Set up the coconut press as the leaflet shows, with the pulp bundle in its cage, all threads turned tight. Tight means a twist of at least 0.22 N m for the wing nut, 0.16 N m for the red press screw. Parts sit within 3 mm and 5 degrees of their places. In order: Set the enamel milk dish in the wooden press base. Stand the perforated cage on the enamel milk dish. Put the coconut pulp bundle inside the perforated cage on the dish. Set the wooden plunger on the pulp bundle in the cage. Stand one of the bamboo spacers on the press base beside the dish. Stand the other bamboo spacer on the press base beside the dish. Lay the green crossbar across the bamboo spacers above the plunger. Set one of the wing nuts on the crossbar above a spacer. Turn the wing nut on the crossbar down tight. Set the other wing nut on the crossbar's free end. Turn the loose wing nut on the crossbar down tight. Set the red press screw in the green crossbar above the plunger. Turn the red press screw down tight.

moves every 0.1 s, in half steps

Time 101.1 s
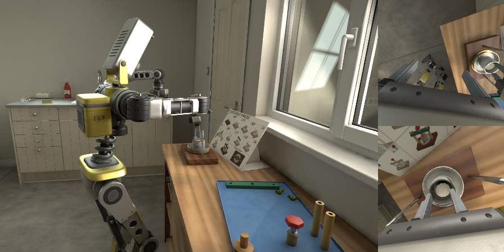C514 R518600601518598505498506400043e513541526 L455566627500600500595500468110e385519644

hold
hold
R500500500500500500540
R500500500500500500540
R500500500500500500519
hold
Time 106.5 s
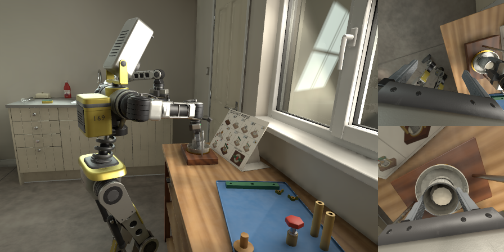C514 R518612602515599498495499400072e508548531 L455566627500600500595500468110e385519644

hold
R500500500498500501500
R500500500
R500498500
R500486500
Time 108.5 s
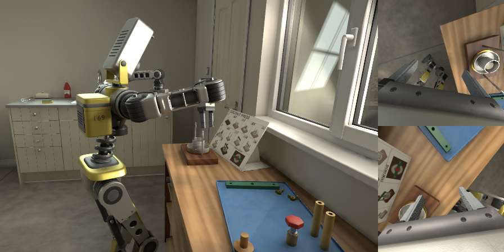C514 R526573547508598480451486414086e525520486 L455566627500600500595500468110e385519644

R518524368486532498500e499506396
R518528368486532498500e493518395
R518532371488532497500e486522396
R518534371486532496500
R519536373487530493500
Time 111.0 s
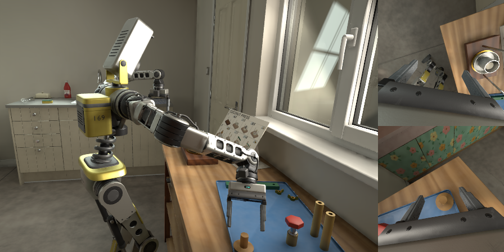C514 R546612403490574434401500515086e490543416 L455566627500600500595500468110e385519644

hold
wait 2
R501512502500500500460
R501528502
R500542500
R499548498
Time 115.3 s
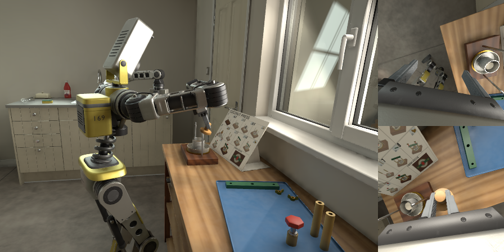C514 R528572545538592509497511401022e525522470 L455566627500600500595500468110e385519644

R483480633505454481500e503482603
R483486633503456478500
R483496636503456475500
R485512635503458475500
R486528626502460473500
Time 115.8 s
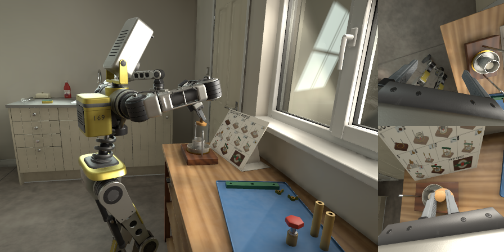C514 R522570585549582530543507410022e523520499 L454566627500600500595500468110e385519644

R486554611501466476500
R490576590499472480500e477534574
R496586559500482484500
R499580531501490492500
R502562512
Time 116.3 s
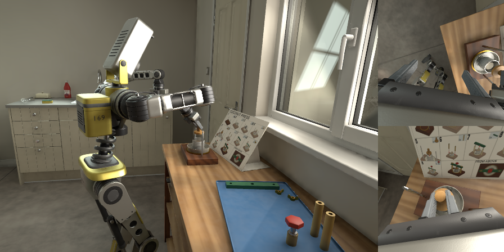C514 R520590603553575539559500420022e518529517 L455566627500600500595500468110e385519644

R502540503
R503520498
hold
hold
R500500500
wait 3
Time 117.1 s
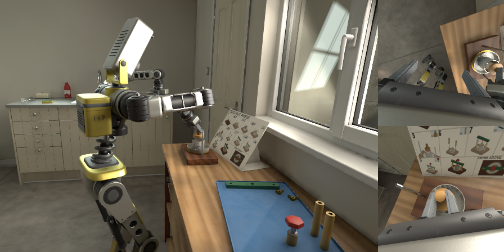C514 R520593603554575539559500419022e518532517 L455566627500600500595500468110e385519644

R499512498500500497500
R499524498
R497528500
R500524500
R500522500
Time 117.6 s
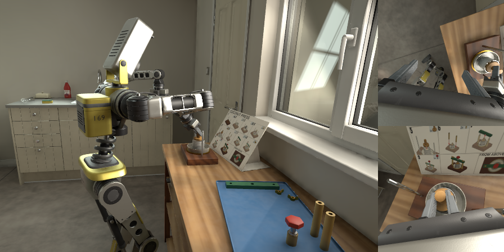C514 R520598603554574540559500419022e518535518 L455566627500600500595500468110e385519644

R500522500
hold
R500504500
hold
hold
R500500500500500500524 L495500517500496500500
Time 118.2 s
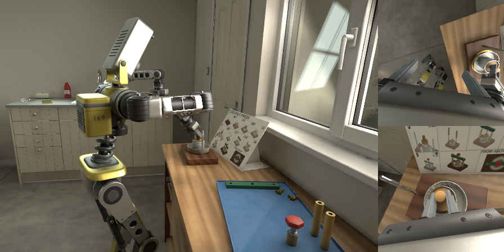C514 R520601603554574540559500419022e518537519 L454566627500600500595500468110e385519644

R500498500 L487500536500490500500
R500486500 L479500563500482500500
R500470500 L472500584500478500500
R500452500 L466498599500474500500
R503440495 L463498604500472500500
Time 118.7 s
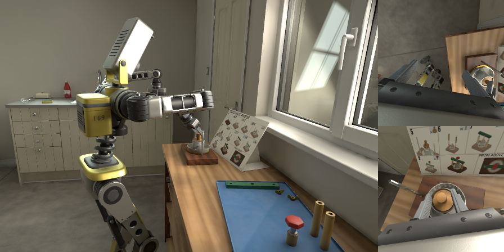C514 R520595603554574540559500419046e518534518 L449566645500600500599500484110e377523644

R514432473500504503500 L467498593500474500500
R527432448500510503500 L474500574501478502500
R543442420498514504500e524456424 L483500552501486502500
R554458398497516505500 L488500533500492500500
R560472386498518507500 L494498515502496499500
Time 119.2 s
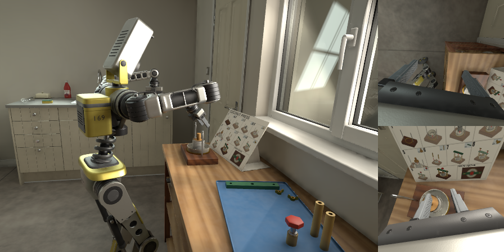C514 R528579586556576534552501414046e523524501 L442566663500600499600500501110e374526644

R562484382499520506500
R563492383498520504500
R563496383495520504500
R562498382495520504500e493502395
R562502382498522504500e486506396
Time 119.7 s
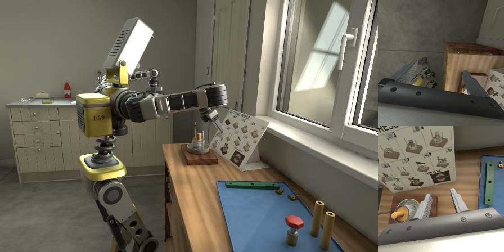C514 R545577554557579522535501406046e526524472 L442566663500600500600500502110e374526644

R562504382500522503500e479512397 L500500500
R562506382498520501500
R562508385498520501500
R562510385498520501500
R563510383497520500500
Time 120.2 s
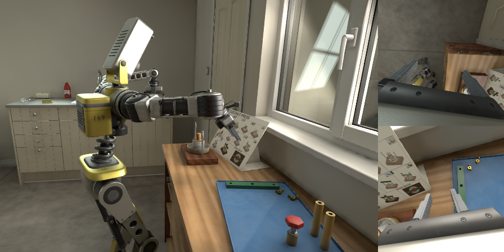C514 R560578526559580512519501402046e518529445 L442566663500600500600500502110e373526644

R562510382497520500500
R560510383497520500500
R560512383499520498500
R562512385499522498500
R562512385499522498500
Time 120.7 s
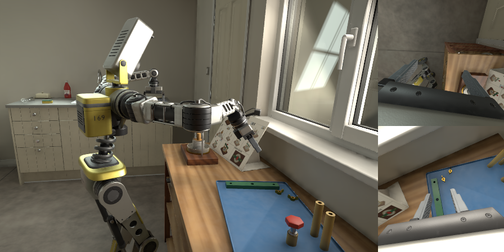C514 R578582491560580498498500400046e507536430 L442566663500600500600500502110e374526644

R562512385498520497500
R560514383499520496500
R560514383499520496500
R560516383499520496500
R562516385499520496500
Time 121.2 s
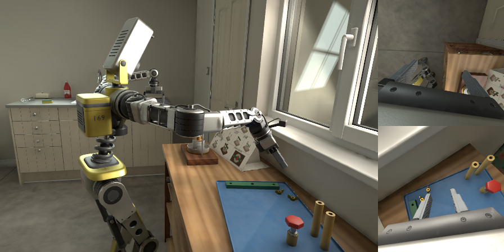C514 R595585459561578486479499402046e502538425 L442566663500600500600500502110e373526644

R560518386499518496500
R560518389498518494500
R556520394499518493500e522492521 Le502500499
R549522410499516493500
R541520429498512494500
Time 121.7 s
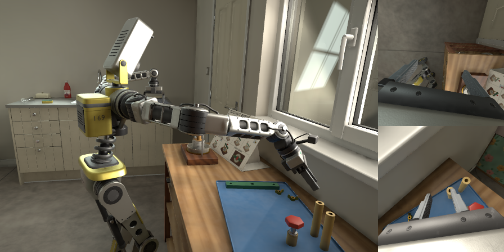C514 R610591430561575476463500407046e506537429 L442566663500600500600500502110e374526644

R526524456499508498500
R515520478500504497500
R507512492
hold
R501500502
hold
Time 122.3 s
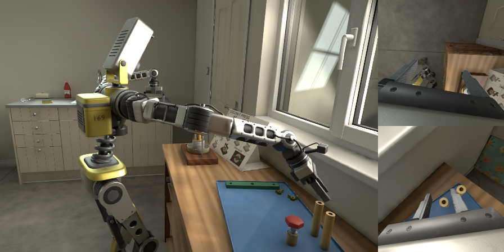C514 R614595423562574473460500408046e510538433 L442566663500600500600500502110e374526644

hold
R498514501
R496530501
R496550501
R498562501
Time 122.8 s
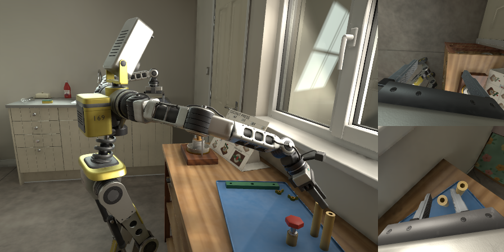C514 R613601423562574473460500408046e510539434 L442566663500600500600500502110e374526644

R500554500
R500536500
R500518500
hold
hold
hold
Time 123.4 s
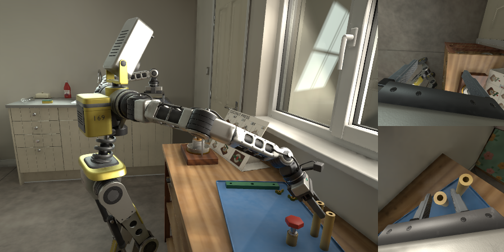C514 R613610423562574473460500408046e513542436 L442566663500600500600500502110e374526644

R500500500500502500460
R500500500500502500460
R500500500498500501462
hold
R500492500
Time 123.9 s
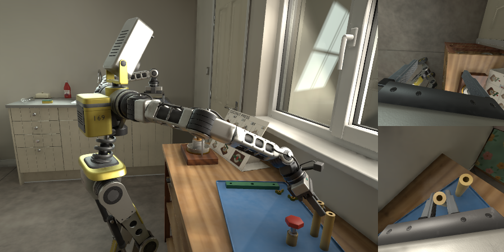C514 R613610423561574472459500409023e513542437 L442566663500600500600500502110e374526644

R500478500
R500464500
R498456501
R495456509501498502500
R487464526501496502500
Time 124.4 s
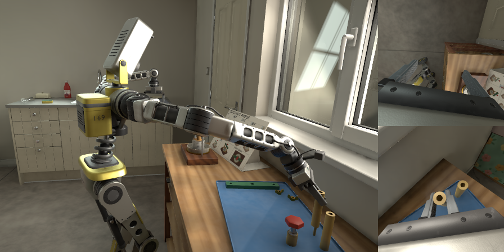C514 R613601424561574473460499408023e510539433 L442566663500600500600500502110e374526644

R475468553501492504500
R463466578499486506500
R454466600501482507500
R449468609502480509500
R447470616502480509500
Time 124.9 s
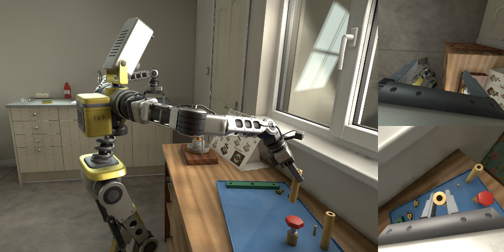C514 R601591448560578482474498403023e504538427 L442566663500600500600500502110e374526644

R444470619501478507500
R444472619501478507500
R444474619501478507500
R443474622501478507500e518482519 Le500502500
R443474622502478506500 Le502492499
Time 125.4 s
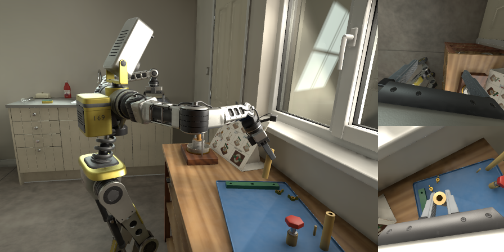C514 R586583481558581494494497400023e506536429 L442566663500600500600500502110e374526644

R445474620502478506500
R444478619502478506500
R444474619502476503500
R444474619502476503500e533472548
R444476619502478503500e536466561
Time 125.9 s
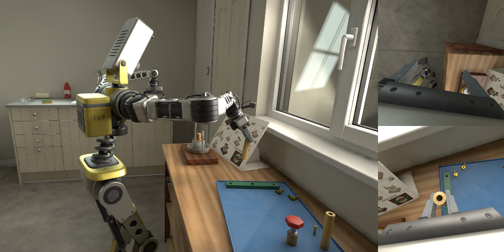C514 R571576513555583508515499401023e514531439 L442566663500600500600500502110e373524644

R444476619501478502500e534466565
R444476619501478502500e532472569
R444474619503478500500e529470574
R444476619503476500500
R445474618504476499500
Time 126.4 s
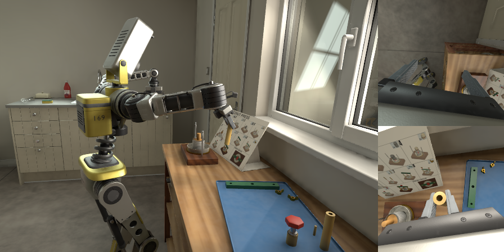C514 R557570542552583519534500406023e523522459 L442566663500600500600500502110e373524644

R445476618504478499500
R444476619503478498500e508474593
R442476620503478498500e502476596
R444476619505478496500e495478596
R444478619505478496500
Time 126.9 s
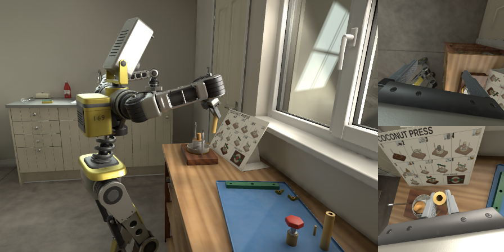C514 R540563577548581533554502416023e524516485 L442566663500600500600500502110e373525644

R444476619503476495500
R444478619503476495500
R444480619505478493500
R444482619505480493500
R444484616505480493500e455498592
